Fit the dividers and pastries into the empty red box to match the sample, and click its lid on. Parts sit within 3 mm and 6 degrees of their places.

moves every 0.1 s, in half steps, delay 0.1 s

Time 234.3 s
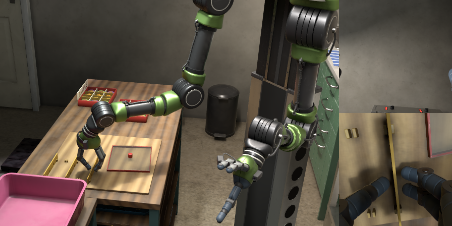C527 R435744620509600499599491489014t500484645i512515646m488515646e525679655 L540664475444500417500600500126t500575645i512426647m488426647e616680587

Rt500504500i500495500m500495500
hold
Rt500504500m500495500
Rt500504500i500495500m500495500
Rt500504500i500495500m500495500
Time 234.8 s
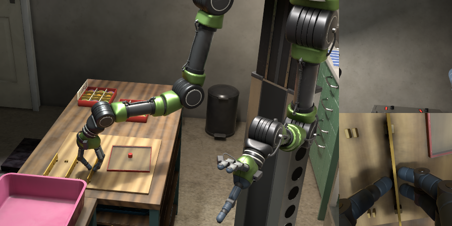C527 R435744620509600499599491489006t500488645i512511646m488511647e525679655 L540664475444500417500600500126t500575645i512426647m488426647e616680587

Rt500504500i500495500m500495500
R502494502t500501500i500499500m500499500
R502472502t500504498i500497498m500497498
R502450509500502500500t500508496i500494497m500494497
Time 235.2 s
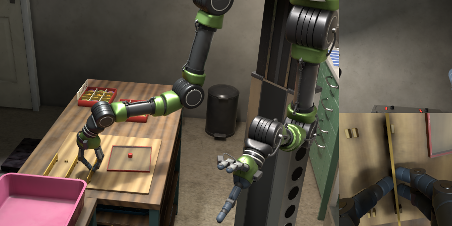C527 R435744620509600499599491489000t500490646i512508647m488508647e525679655 L540664475444500417500600500126t500575645i512426647m488426647e616680587

R508432535500508500500t500510495i500492496m500492496
R515432569500516500500i500493497 L502498502
R524448608500528500500t500509496i500492497m500492497
R529470634498538500500
